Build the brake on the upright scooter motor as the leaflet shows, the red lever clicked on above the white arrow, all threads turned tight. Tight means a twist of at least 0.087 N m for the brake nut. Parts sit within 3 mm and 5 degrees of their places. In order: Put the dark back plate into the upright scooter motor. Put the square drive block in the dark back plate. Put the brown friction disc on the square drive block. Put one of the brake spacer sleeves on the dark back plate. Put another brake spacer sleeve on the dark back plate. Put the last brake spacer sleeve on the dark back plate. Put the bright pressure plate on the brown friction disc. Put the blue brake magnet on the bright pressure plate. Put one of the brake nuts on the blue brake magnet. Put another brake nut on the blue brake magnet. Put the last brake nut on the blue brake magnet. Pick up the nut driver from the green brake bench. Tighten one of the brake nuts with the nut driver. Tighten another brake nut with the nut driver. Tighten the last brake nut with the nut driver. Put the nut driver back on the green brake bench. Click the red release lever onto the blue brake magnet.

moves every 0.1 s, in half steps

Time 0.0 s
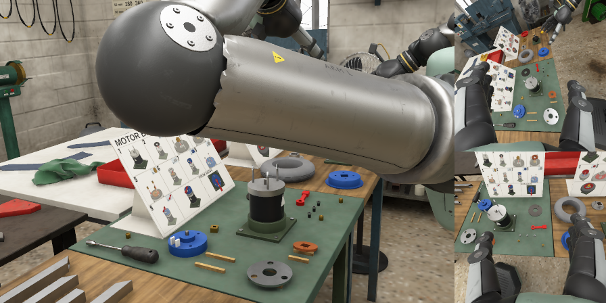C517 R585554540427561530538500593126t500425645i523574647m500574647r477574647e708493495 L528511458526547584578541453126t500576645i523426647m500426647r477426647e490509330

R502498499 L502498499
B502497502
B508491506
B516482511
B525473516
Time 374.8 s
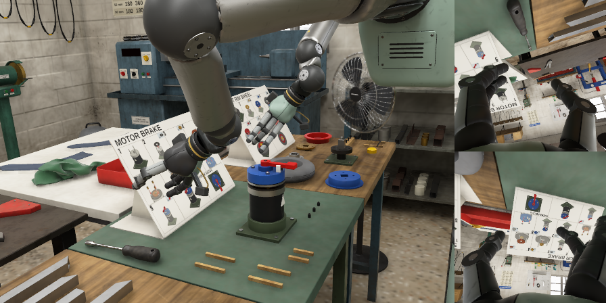C517 R521583572437572528476516404090t500446645i523602629m500553647r477600631e594487615 L455587480429562534439470427077t500546645i523456647m500451647r477422645e489499386

R502520524509496513500e535522510 Le503508497
R501516520508498512500e510520502 Le500498503
R500506513
R500502503
R499498498501498502500
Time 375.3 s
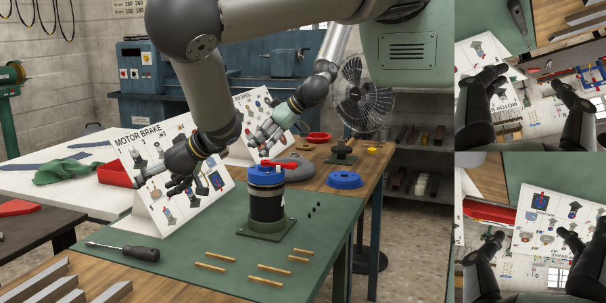C517 R521587578431565531476520405090t500446645i523602629m500553647r477600631e599491616 L455587480429562534439470427077t500546645i523456647m500451647r477422645e489500386

hold
hold
R503498497
hold
R502498496
hold
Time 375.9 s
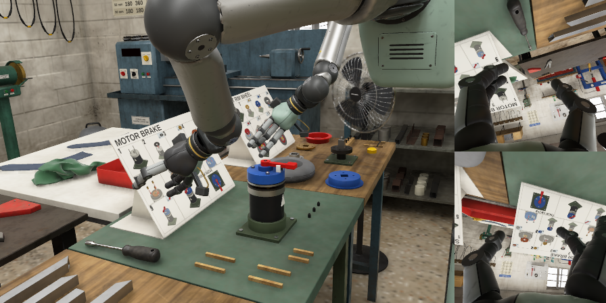C517 R521587577430565531477521405090t500446645i523602629m500553647r477600631e599491616 L455587480429562534439470427077t500546645i523456647m500451647r477422645e489500386

hold
hold
hold
hold
hold
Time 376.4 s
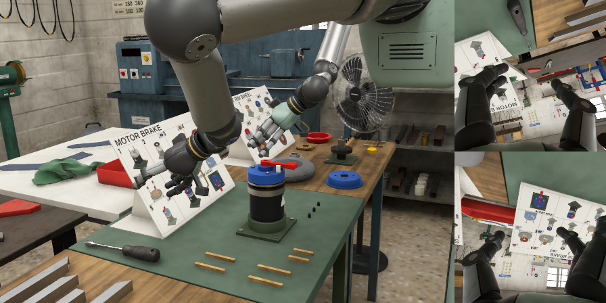C517 R521587577430565531477521405090t500446645i523602629m500553647r477600631e598491616 L455587480429562534439470427077t500546645i523456647m500451647r477422645e489500386

hold
hold
hold
hold
hold
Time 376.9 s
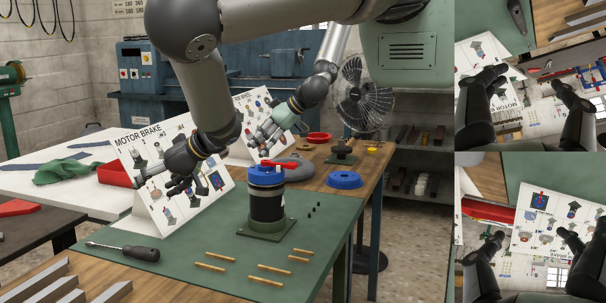C517 R521587577430565531477521405090t500446645i523602629m500553647r477600631e598491616 L455587480429562534439470427077t500546645i523456647m500451647r477422645e489500386

done
